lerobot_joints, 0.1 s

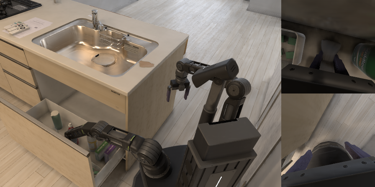R joints -52 11 -25 102 -14 78 30, 421 -81 677, 0 0 -100, 0 -100 0, 110. L joints 45 74 -15 45 -10 46 95, 423 651 181, -10 10 -99, 71 71 0, 35. Torso joints 130. Camera -565 432 1641, 73 -20 -65, -22 -97 4
{"right_j1.pos": -51.6, "right_j2.pos": 10.6, "right_j3.pos": -25.4, "right_j4.pos": 102.3, "right_j5.pos": -13.6, "right_j6.pos": 77.5, "right_j7.pos": 30.2, "right_grip.pos": 100, "left_j1.pos": 45.2, "left_j2.pos": 74.5, "left_j3.pos": -14.9, "left_j4.pos": 44.7, "left_j5.pos": -10.0, "left_j6.pos": 46.0, "left_j7.pos": 94.5, "left_grip.pos": 32, "t1.pos": 130.4}

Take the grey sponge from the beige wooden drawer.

{"right_j1.pos": -51.6, "right_j2.pos": 10.6, "right_j3.pos": -25.4, "right_j4.pos": 102.3, "right_j5.pos": -13.6, "right_j6.pos": 77.5, "right_j7.pos": 30.2, "right_grip.pos": 100, "left_j1.pos": 45.3, "left_j2.pos": 74.6, "left_j3.pos": -14.9, "left_j4.pos": 44.4, "left_j5.pos": -10.0, "left_j6.pos": 46.1, "left_j7.pos": 94.5, "left_grip.pos": 29, "t1.pos": 130.4}
